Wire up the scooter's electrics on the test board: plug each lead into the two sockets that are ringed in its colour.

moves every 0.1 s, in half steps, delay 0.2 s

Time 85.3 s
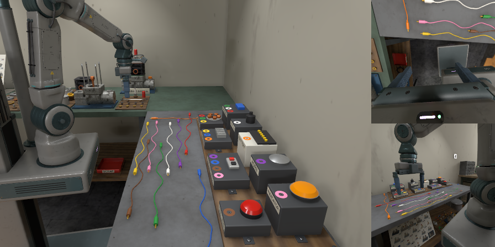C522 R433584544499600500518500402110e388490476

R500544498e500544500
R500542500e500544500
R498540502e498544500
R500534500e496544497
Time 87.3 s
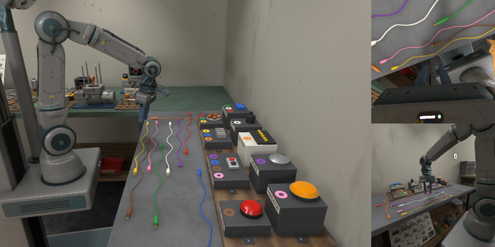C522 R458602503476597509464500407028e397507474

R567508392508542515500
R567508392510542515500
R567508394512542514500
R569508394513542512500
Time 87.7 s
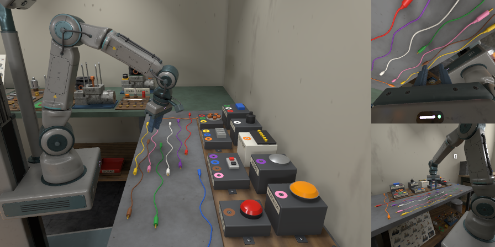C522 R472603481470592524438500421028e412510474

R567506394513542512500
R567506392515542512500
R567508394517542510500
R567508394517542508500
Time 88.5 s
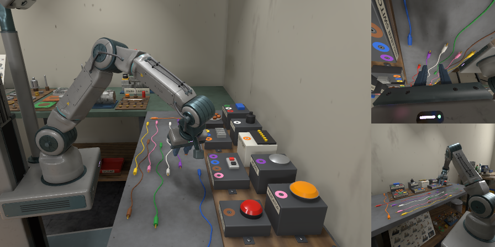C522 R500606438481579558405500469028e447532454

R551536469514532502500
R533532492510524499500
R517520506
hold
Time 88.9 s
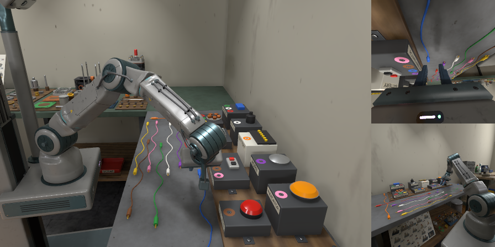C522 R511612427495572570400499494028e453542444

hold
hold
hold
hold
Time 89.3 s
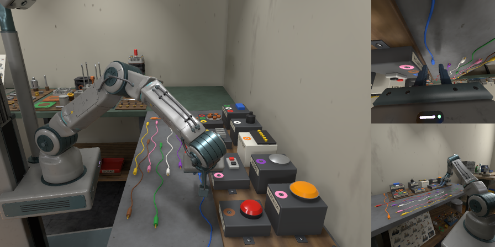C522 R513614428498571571400500497028e454542444

R499504520500500500491
R501512540
R502524563
R501534569500502500500
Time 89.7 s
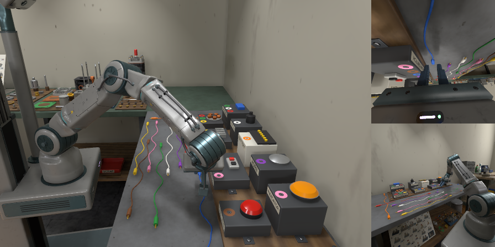C522 R513615432498571571400500497019e453541446

R499540552
R498536528
R501524508
R500512502
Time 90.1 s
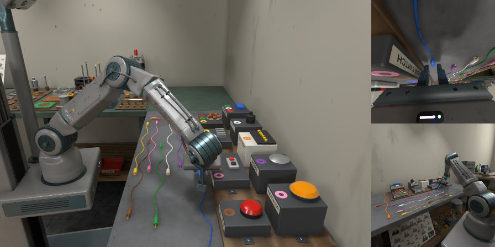C522 R513622442499571571400500498019e454540451

R500504500
hold
R500504500500500500481
hold
hold
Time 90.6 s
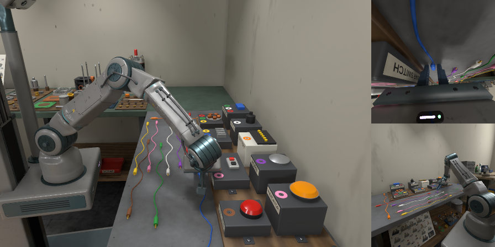C522 R513623442499570571400500498019e454540451

hold
hold
hold
R502486500496498499500
R500466502490494499500
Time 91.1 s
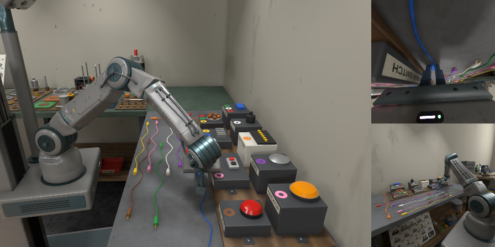C522 R512623442498570571400500498010e454540451

R487438518478484499500
R473422537466474497500
R459426563456468494500
R451442578451464489500
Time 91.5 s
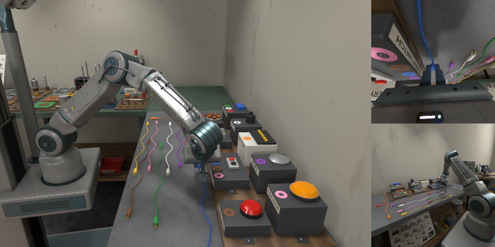C522 R510613446493580560401500488010e448532458

R454458589449460487500
R464468590450460483500
R475478592450460479500
R484484591453462475500e416466557
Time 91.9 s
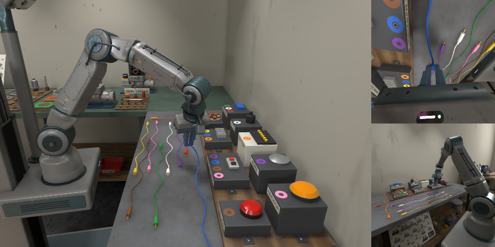C522 R501603463489596527408500462010e429518475

R493490594455462474500
R497492593458462470500
R499490593458460466500
R499486593460460464500
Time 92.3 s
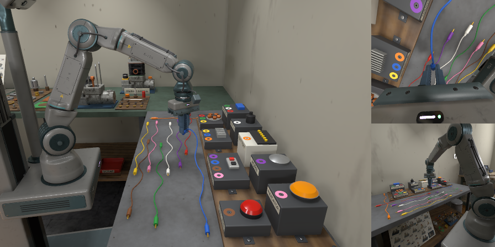C522 R499601481505600494421500438010e413512485

R504482591465462463500
R513480583467462459500
R541486554469462457500
R575498524473464458500
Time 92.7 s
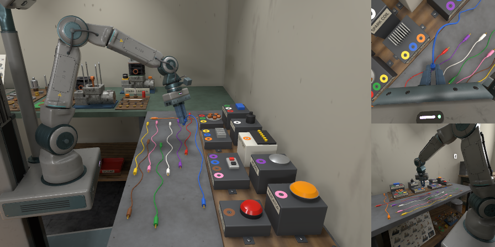C522 R500598499535590474441500419010e402510488

R598514491481470465500
R599526471487478474500
R575534468492486483500
R547532478
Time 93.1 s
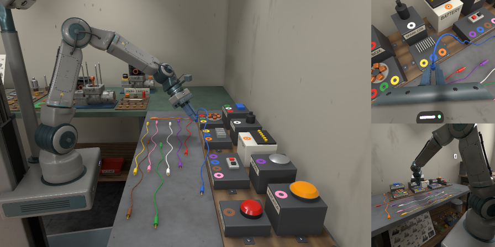C522 R517600501561574473460500408010e406513497

R520520489499498496500
hold
hold
hold
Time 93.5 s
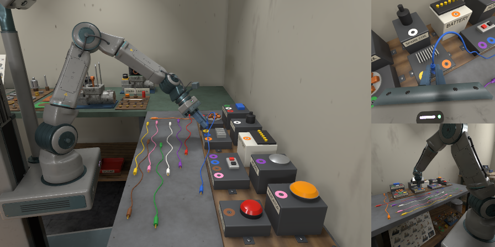C522 R523604498565571474463500407010e410516501

R501504494
R501506490500500498500
R501510492
R500512498
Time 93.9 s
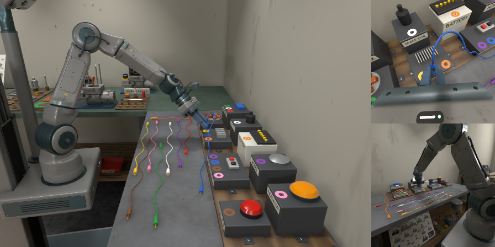C522 R523605497566571474463500407010e410516502

R500512500498500500500
R500512500
R500514500
R500516498
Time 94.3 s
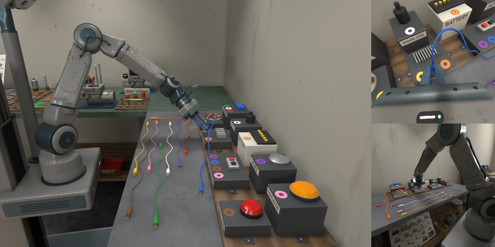C522 R523607497566570473463500407010e410517504

R500516498
R500518500
R500524500
R500526500
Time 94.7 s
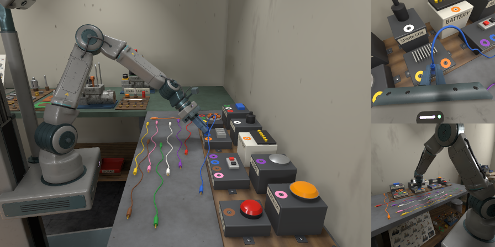C522 R523609497567570473463500407010e411519506

R500530500
R500530500
R500528500
R500526500
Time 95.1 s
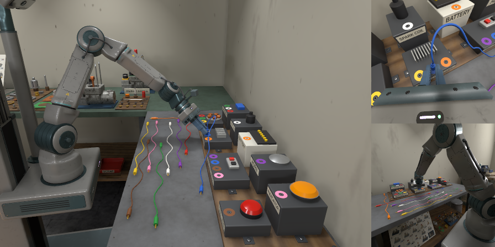C522 R523611497568569473463500407010e411520509

R500514500
R500502500
R500498500
hold
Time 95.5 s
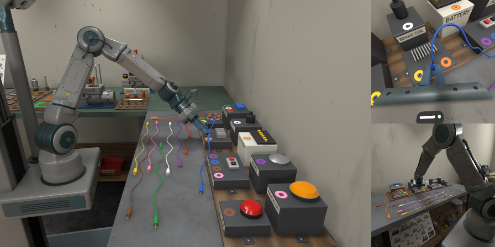C522 R523611497567569473463500407010e411520508

hold
hold
hold
R500498500500500500510
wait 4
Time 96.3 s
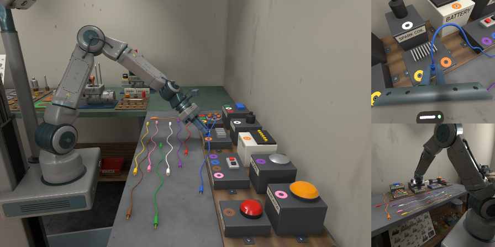C522 R523611496566570473463500407010e412519506

hold
R494494501
R483484506
R464468513501496504500
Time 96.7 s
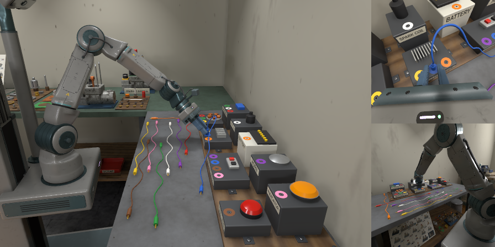C522 R523610497566570473463500407020e411519506

R442456522505488511500
R430452527507474519500
R424456528508462529500
R429466517505454537500
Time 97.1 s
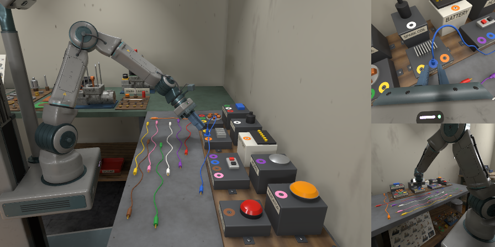C522 R514603500564574478468500405020e403511493

R440476498503452541500
R457488476501452540508
R476500450498450542500
R490508428496448542500
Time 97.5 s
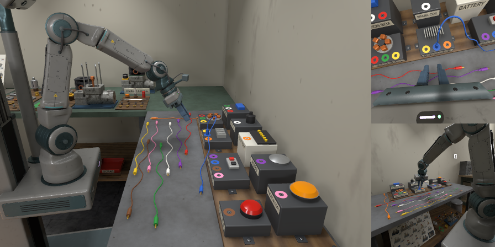C522 R501597502547588498499499400020e398507477

R497512415492450541500
R500514409489450539500
R501516405483450538500
R503516404479450535500
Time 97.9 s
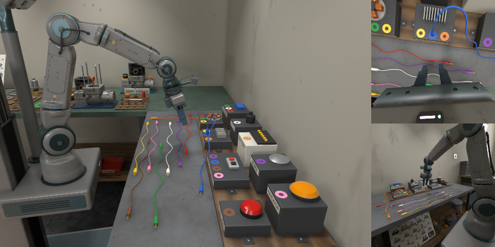C522 R499598487519598507533500406028e407509477

R501514403477450535500
R503514404473450533500
R507516404472450530500
R513514407468450526500
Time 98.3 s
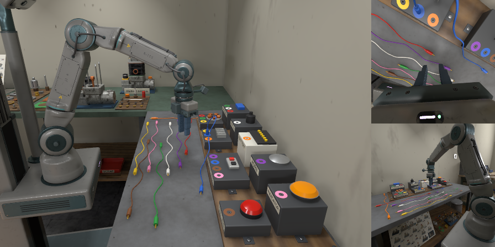C522 R499601468494600495564500423028e421514477

R519514406466452524500
R523514408465452519500e542526516
R528516411463452517500
R533520424464454513500
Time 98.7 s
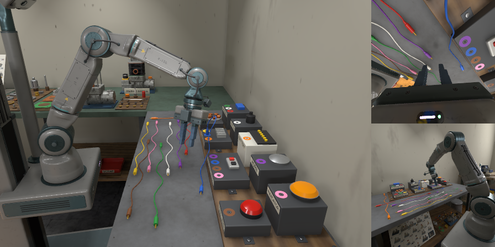C522 R502604449482594470586500450028e432520479

R537530436466458510500
R535536454471464506500
R530536474477472503500
R520526489486482500500
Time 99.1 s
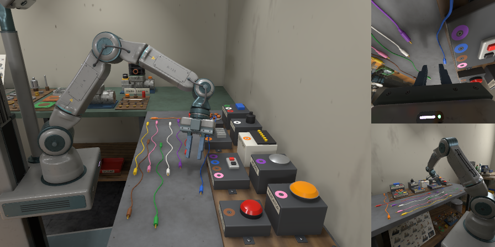C522 R509609434487582444598501478028e438525482

R510514497
hold
hold
R500506482500500500491
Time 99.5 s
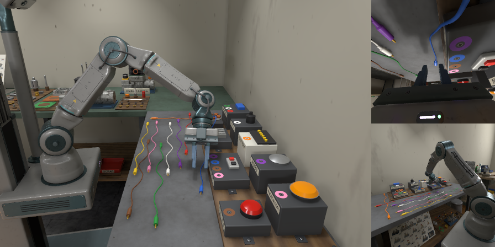C522 R512614431493576436599500489028e440527484

R499514460500502500500
R501528436
R500536427500502500500
R500540443
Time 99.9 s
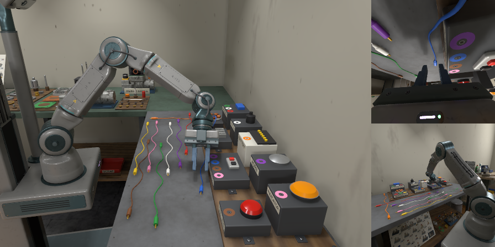C522 R512616426492576436599500488028e442528482

R500538470
R501526494
R500512500
hold
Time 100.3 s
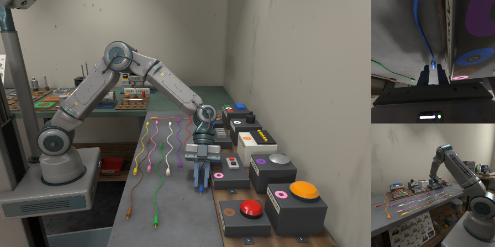C522 R512624416492576436599500487019e447531479

hold
R500506500502500500481
hold
hold
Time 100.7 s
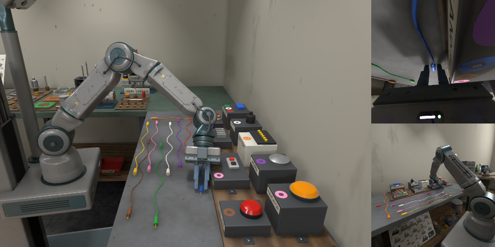C522 R512624416492576436599500488010e447531479

hold
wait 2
R502490500504502499500
R500470502508506497500
R492438503519512496500
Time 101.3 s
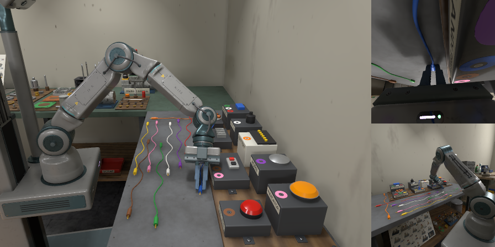C522 R512623416491577437599500487011e446531479

R479418505531520494500
R464422509542526490500
R456440514548532486500
R457456518551534483500
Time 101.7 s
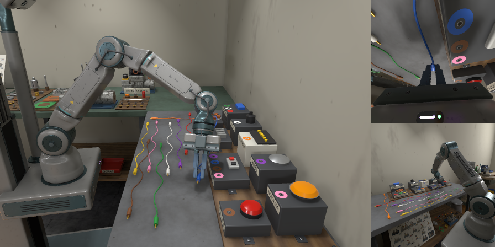C522 R509610417488588454597500475011e438523471

R467468520551534479500
R477478519552534477500
R487486520550534475500
R496490518546534470500
